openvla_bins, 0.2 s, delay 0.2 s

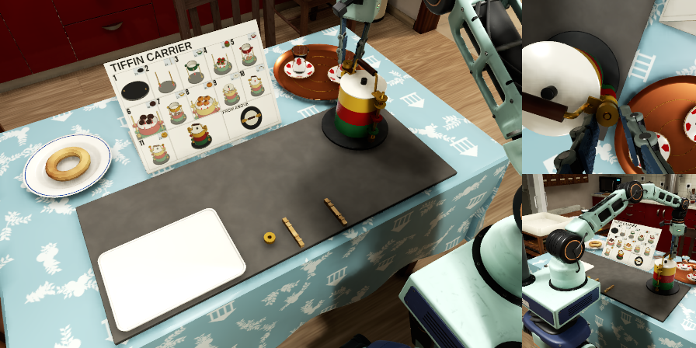R 238 -315 1083, 2 65 76, -88 -34 32, 29. Base. Camera 829, -2 -65 -76

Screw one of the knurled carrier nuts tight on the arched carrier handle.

125 129 128 126 70 61 76 128 128 128
